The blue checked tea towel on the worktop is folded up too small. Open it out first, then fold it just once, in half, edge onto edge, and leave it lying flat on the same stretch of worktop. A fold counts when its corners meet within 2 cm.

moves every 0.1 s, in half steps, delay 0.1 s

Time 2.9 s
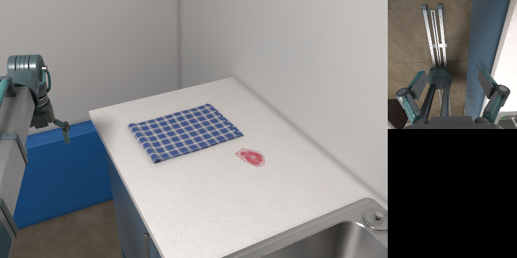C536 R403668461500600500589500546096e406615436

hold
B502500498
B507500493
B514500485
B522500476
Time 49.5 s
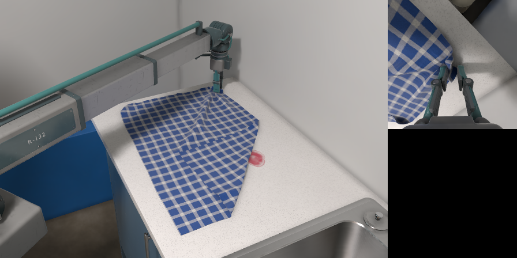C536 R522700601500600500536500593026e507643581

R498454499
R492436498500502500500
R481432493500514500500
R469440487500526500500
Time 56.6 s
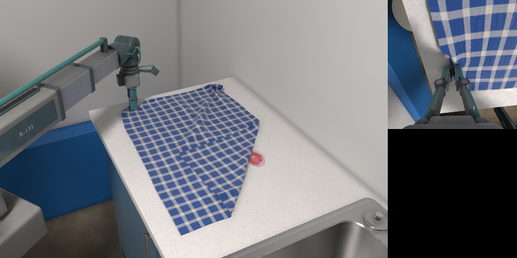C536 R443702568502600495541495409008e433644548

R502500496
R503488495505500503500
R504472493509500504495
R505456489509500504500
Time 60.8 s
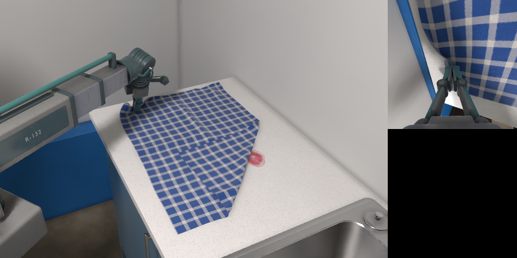C536 R448698562483593533538537415002e445645521

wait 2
R494498508495500497500
R489498517489500495500
R486500524482500491500
R486504524477500488500
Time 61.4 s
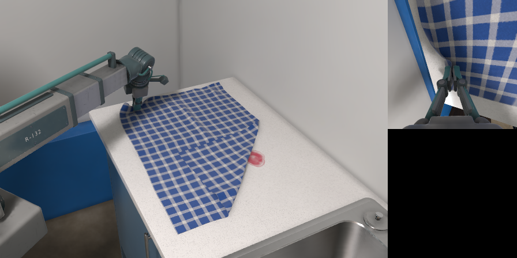C536 R447698562484594531538535414002e444644523

R488506519471500486500
R493508514471500486500
R496506509479500489500
hold
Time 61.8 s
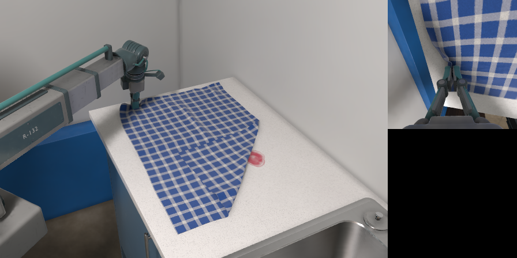C536 R445699566491598518540520411002e439643534

hold
R498500499498500499500
hold
hold
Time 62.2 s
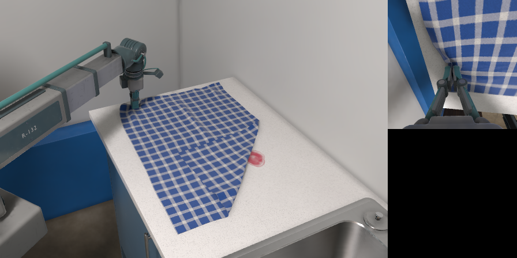C536 R445700566493599513541514410002e438643537

R500500500500500500534
hold
R500498500
R500494500
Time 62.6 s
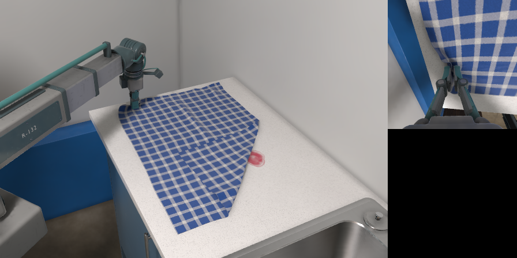C536 R445700566493599512541514410008e438643537

R500486500
R500476500
R501456498
R505438494498500499500
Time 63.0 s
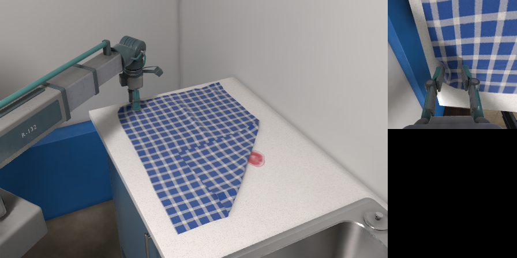C536 R445697566493599512541514410036e438641537

R522428473491498496500
R544428448482496491500
R563442424479496489500
R575458408480496490500
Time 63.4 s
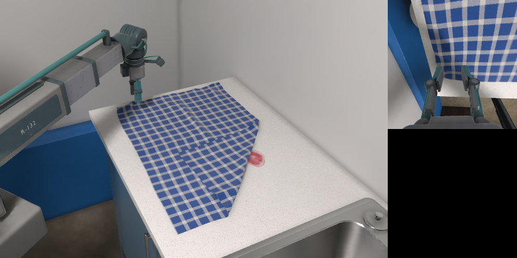C536 R449686562496600507542508410036e439632536

R580478399487494494500
R583490396
R583498396496494498500
R585500397498494499500
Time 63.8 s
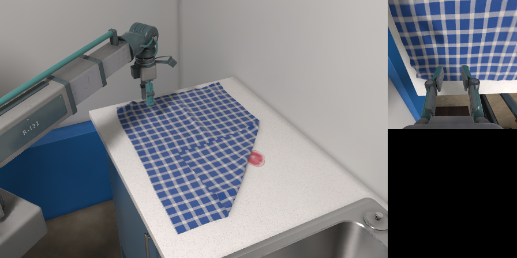C536 R462682545500600500545500411036e448627526

R585500397500494500500
R585500397500494500500
R583500396501494498500
R583502396499494497500
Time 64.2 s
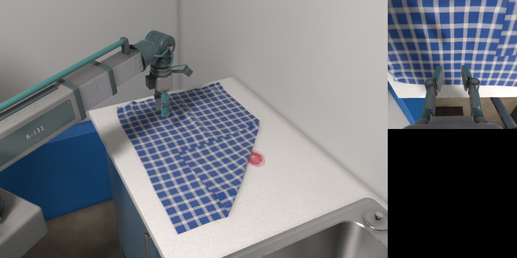C536 R476682529499600500548501412037e459627511

R582510400
R578518403498496499500
R569530416500496500500
R558534429500496500500
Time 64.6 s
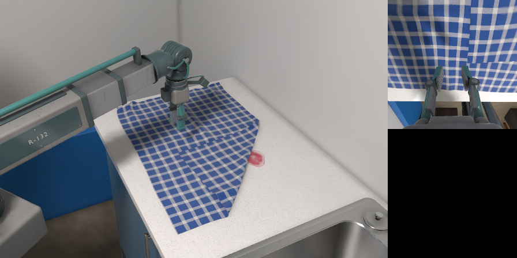C536 R489684513500600500550500413036e469629497

R543534446
R530526462498498499500
R518518478498498499500
hold
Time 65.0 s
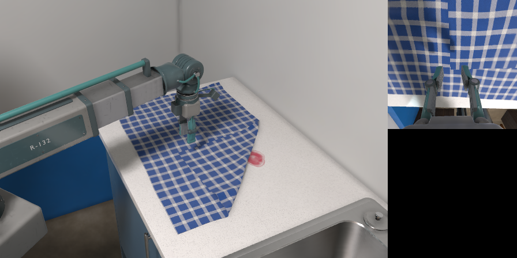C536 R496689504500600500552500414036e476633488

hold
hold
hold
R499514497500502500500
R496528496
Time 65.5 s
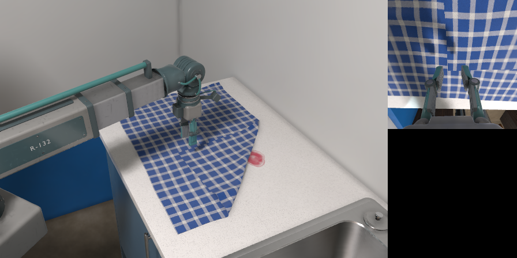C536 R496690503500600500552500415036e477634487

R495542493500504500500
R493548492500506500500
R495544493
R496536494
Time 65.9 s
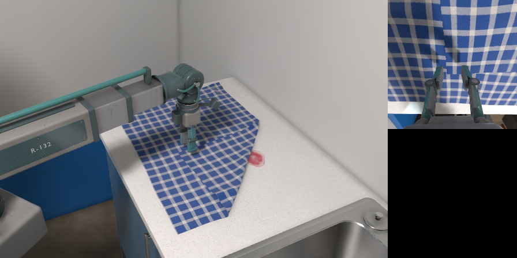C536 R496696502500600500550500413036e476639487

R497530496
R499524497
R500516500
R500508500
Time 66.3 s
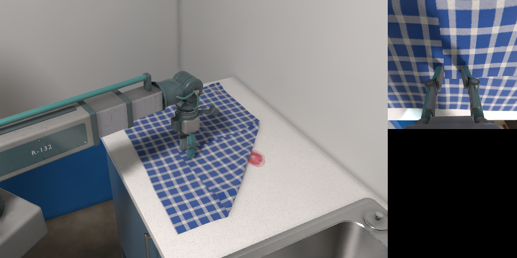C536 R495701501500600500549500413037e476643486

hold
hold
R504502491502500501481
R510502485
R510502485
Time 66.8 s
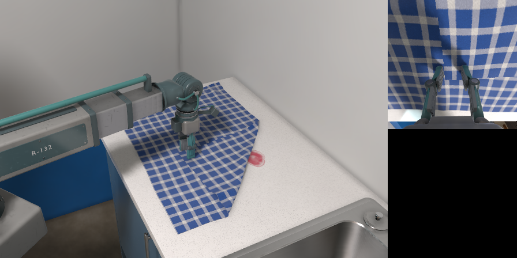C536 R495701501500600500549500413036e476644486

R507502490
hold
hold
hold
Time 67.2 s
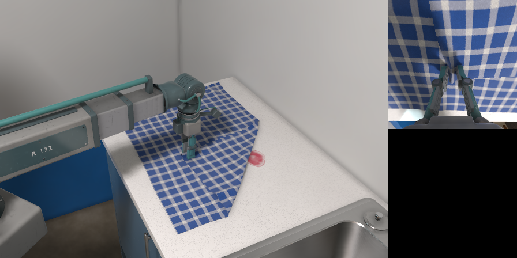C536 R496701499500600500549500413018e477644484

hold
R503502495504500502491
R504502493507500504491
R505502489507500504492
R504502491
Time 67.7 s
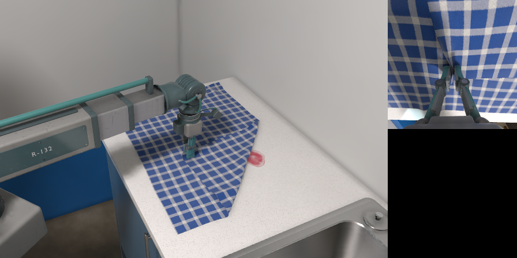C536 R497701498499600502549503413007e478644483

R504502493502500501495
R505500494
R505490494495502497500
R506476492493502496500
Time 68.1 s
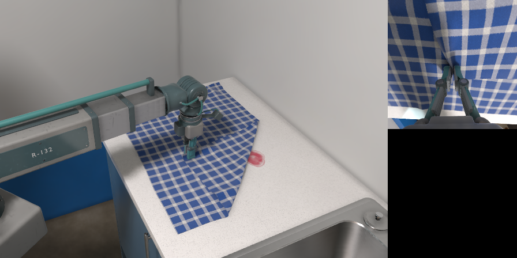C536 R497701497498600504549504413004e478644481

R504458491493500496500
R505450489
R504460491
R503478495498500499500
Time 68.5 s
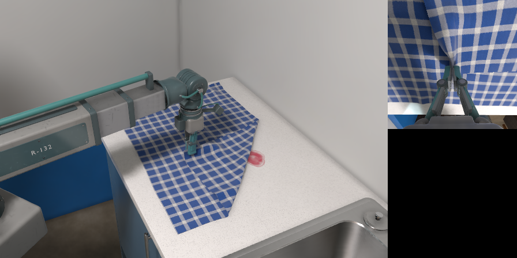C536 R498695496500600500549500413002e478639481

hold
hold
hold
R506492501500494500500
R513484500500486500500
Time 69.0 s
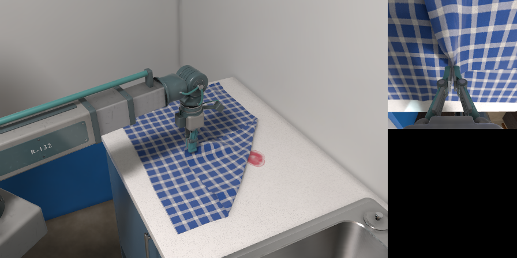C536 R498693495500600500549500413002e478637481

R527470500500474500500
R538458496500466500500
R556436490500462500500
R572420482500460500500
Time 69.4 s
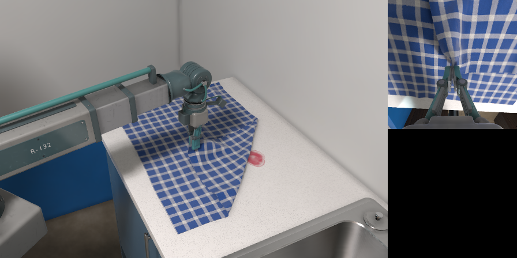C536 R502689495500600500558500419002e482634481

R586414476500460500500
R596418470500460500500
R606428468500460500500
R612440464500460500500
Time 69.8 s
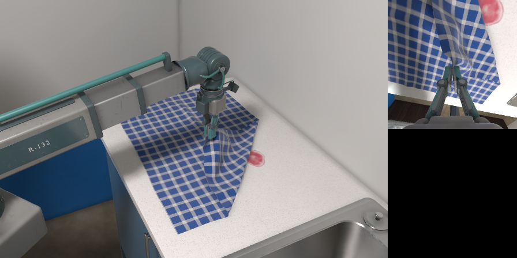C536 R514676492500600500575500434002e494623479

R619454464500460500500
R623468461498460499500
R627484461498462499500
R627498461499462497500
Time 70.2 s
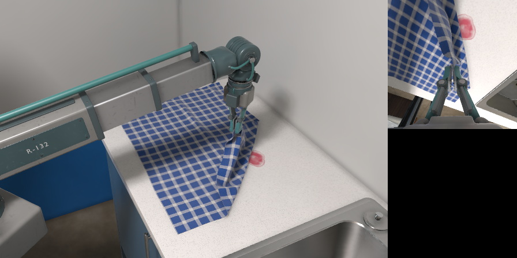C536 R533668486499600500588501452002e512615475

R626514463501460498500
R623528461501460498500
R619544464500460500500
R615558464500460500500
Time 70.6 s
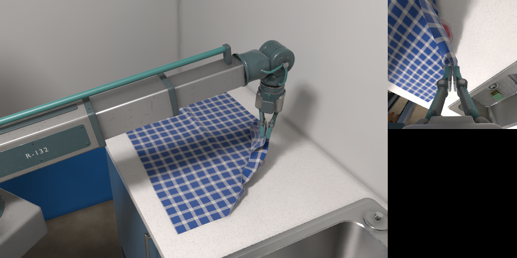C536 R554669480500600500596500473002e531616470

R604572467500460500500
R593582471500460500500
R577584476501464498500
R562582480501468498500
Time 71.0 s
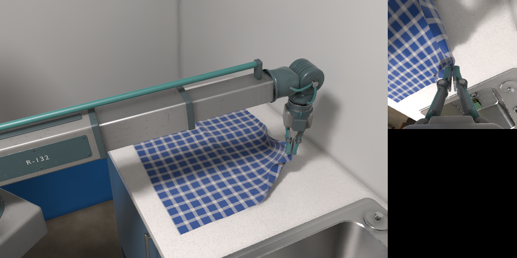C536 R571679475499600500600501495002e548625466

R547578486501470498500
R537576489498472499500
R529566492498476499500
R521556493500480500500
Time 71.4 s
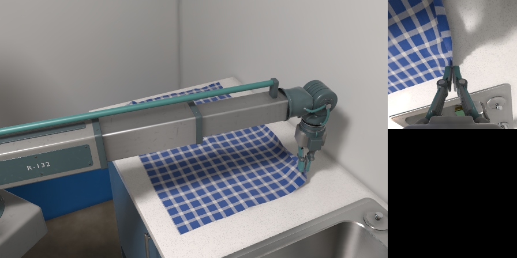C536 R580692472500600500599500512002e557636464

R513534496
R506518496
hold
hold
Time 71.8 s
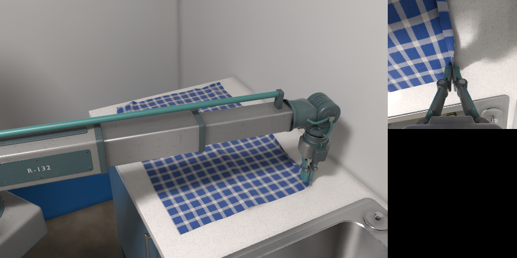C536 R583700471500600500598500521002e559642463

hold
R500498500498500499534
hold
R500496500
R500494500
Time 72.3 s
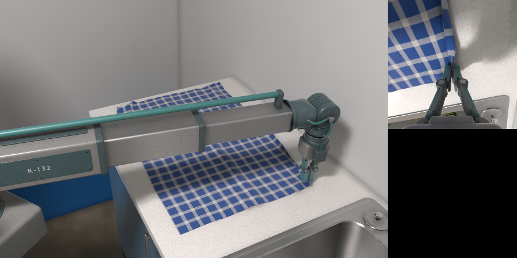C536 R583700471500600500598500521007e559642463

R500488500
R500476500
R500454500
R500436500502502501500
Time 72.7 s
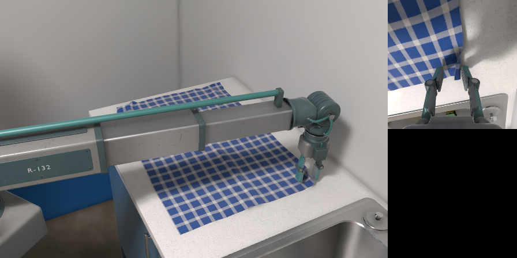C536 R583698471500600500598500521037e559641463

R502442501502514501500
R504460500500528500500
R504484500500540500500
R506496501500546500500
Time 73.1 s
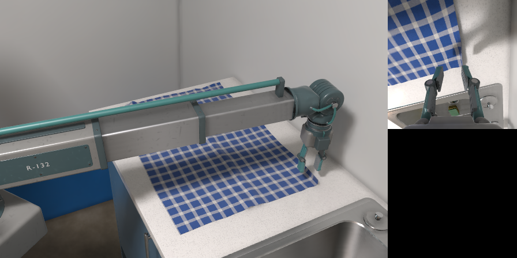C536 R583689471500600500599500515037e560633463

R504502500500548500500
R506502501500548500500
R506504501500548500500
R506504501500548500500
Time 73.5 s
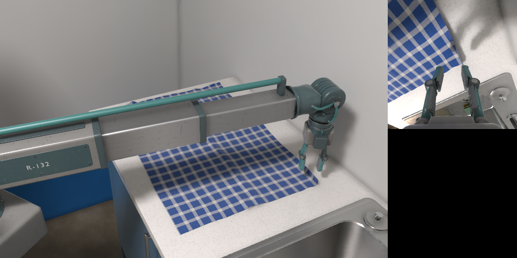C536 R584689471500600500599500489037e560633463

R504504500500548500500
R504504500500546500500
R504504500500546500500
R506504501500546500500
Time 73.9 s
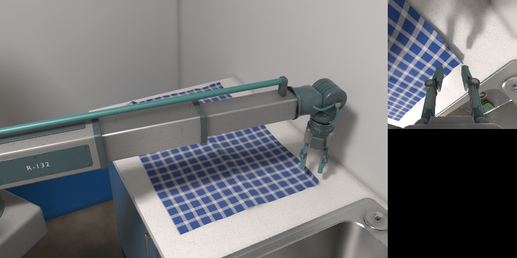C536 R585689471500600500593500463037e561633463

R506504501500548500500
R506504501500548500500
R504504500500548500500
R504502500500548500500
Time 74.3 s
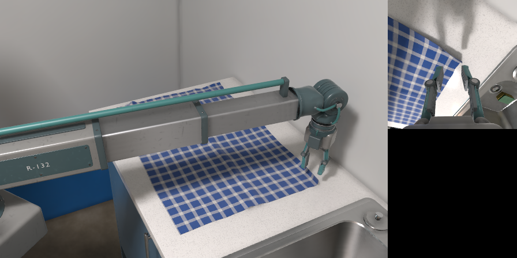C536 R586690471500600500580500440037e562634463

R504502500500548500500
R504502500500546500500
R504504500500542500500
R504504500500538500500
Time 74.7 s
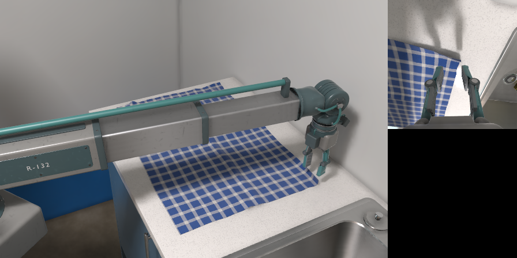C536 R587690471500600500561500421037e563634464

R504502502500530500500
R502502501500522500500
hold
hold
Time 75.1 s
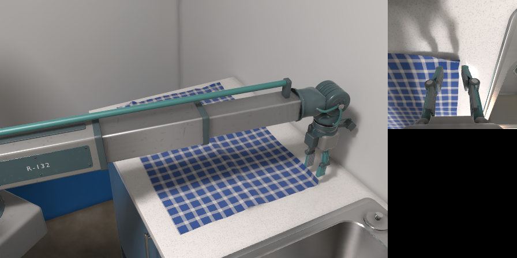C536 R587691471500600500545500411037e563635464

hold
hold
R501512498502500501500
R500526496
R501540494504500502500
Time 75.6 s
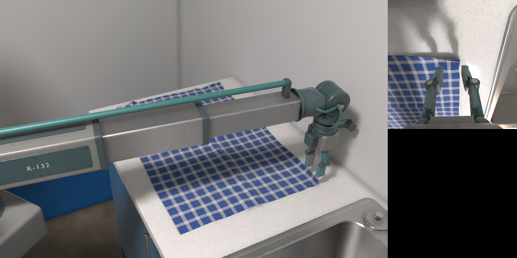C536 R587691471500600500543500410037e563635464

R499544493504500502500
R501540494504500502500
R500534496
R499528497502500501500
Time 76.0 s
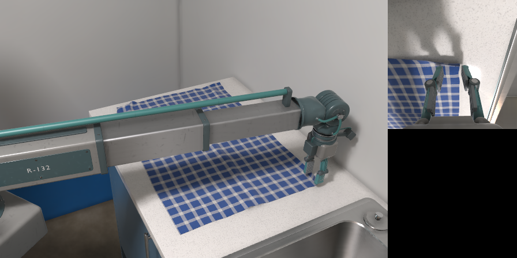C536 R587698470499600502543502410037e564641462

R498522499
R500514500
R500508500
hold
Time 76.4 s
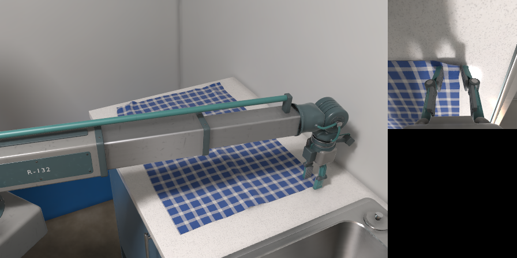C536 R587702470499600503543503410037e564644461

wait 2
R496502509502500501480
R492502516505500503500
R492502516
hold
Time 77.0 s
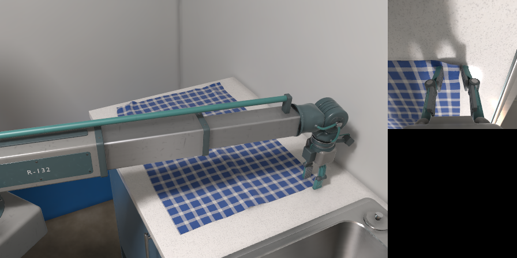C536 R587702470498600504543504410034e564644461

hold
hold
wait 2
R499504506500500500492
R496504512500500500492
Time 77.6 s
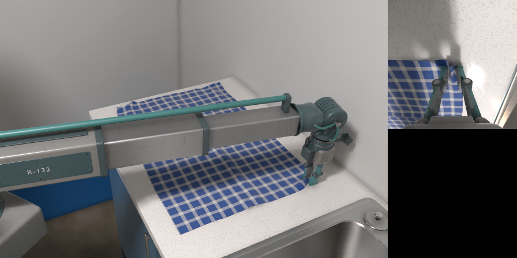C536 R586702472498600505543506410017e564644462

R496504513500500500492
R495504511500500500492
R497504505
R497500505
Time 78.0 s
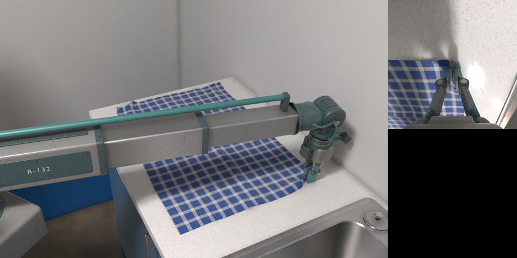C536 R586702473498600505543506410007e563644463

R496488507495500497500
R496472509489500495495
R495456511
R494448513
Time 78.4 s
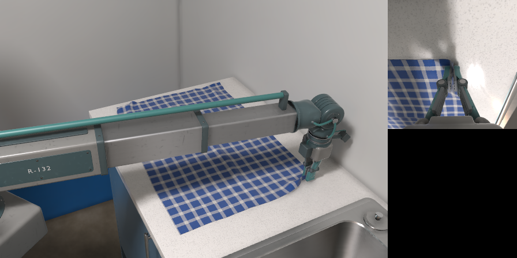C536 R585700474499600503543503410003e562643465

R496460507
hold
hold
hold
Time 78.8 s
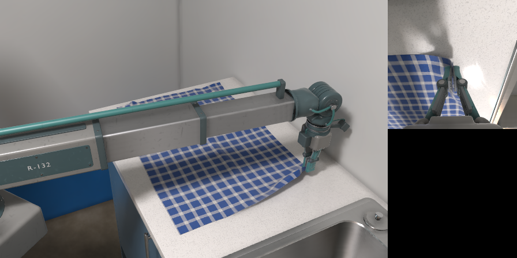C536 R584694476500600500543500410002e561637467

hold
hold
R496482509
R493464519
R486438533
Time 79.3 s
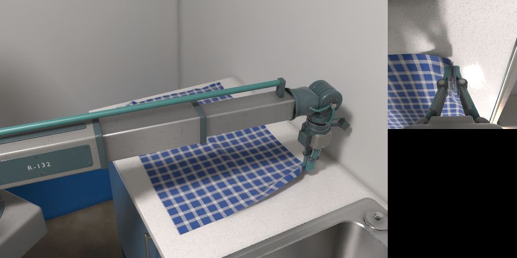C536 R584692476500600501543500410002e561637468

R479422546497500501500
R475408559
R469402570
R466402577500500500500
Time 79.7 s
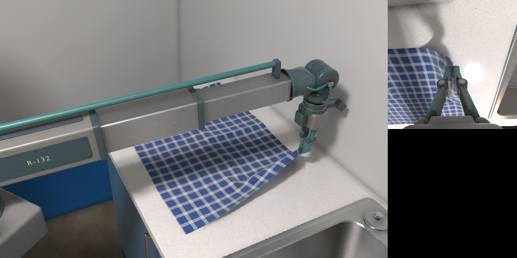C536 R581680484500600500543500410002e558626474

R461406583
R460412589
R457418595
R455424598
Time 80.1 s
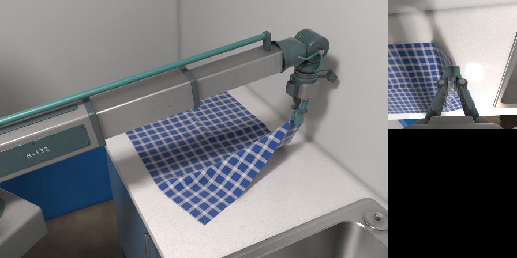C536 R575664497500600500543500410002e553613485

R453432602
R451440607
R451448612
R449458615
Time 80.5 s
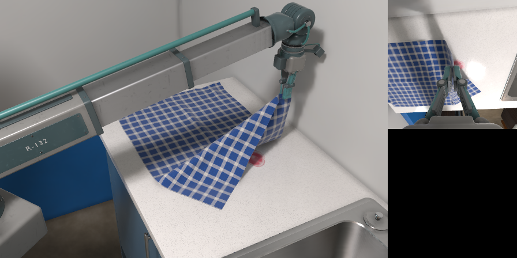C536 R567653514500600500543500410002e547602500

R448466617
R447474619
R447484619
R446492621
